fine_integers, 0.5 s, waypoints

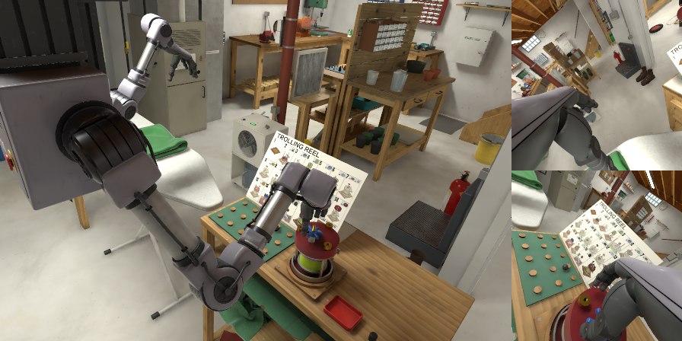R 523 -335 178, 0 1 -100, 84 54 0, 64, tips 14 6 124, 24 85 126, 5 85 125, -11 40 66, -27 38 59. L 592 424 415, 0 0 -100, -100 0 0, 96, tips 15 12 123, 26 -105 124, 5 -106 125, -16 -106 122, -40 -102 103. Base. Camera -146 -771 805, 61 61 -51, 73 -68 7
52316,-33456,17807,-15008,-27570,-80,6396,1390,577,12378,2392,8467,12551,500,8478,12506,-1133,4035,6602,-2704,3761,5949,59233,42446,41531,-22215,22214,8,9600,1502,1200,12308,2592,-10543,12443,500,-10620,12530,-1612,-10637,12167,-3973,-10203,10318,0,0,0

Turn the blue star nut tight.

56582,-33769,17867,-13725,-28219,-89,5983,1573,995,12491,2419,8448,12551,500,8553,12513,-1139,4034,6612,-2708,3759,5957,59272,42446,41532,-22213,22215,0,9600,1500,1194,12310,2592,-10540,12445,500,-10616,12531,-1612,-10637,12167,-3972,-10201,10319,8,-24,-1
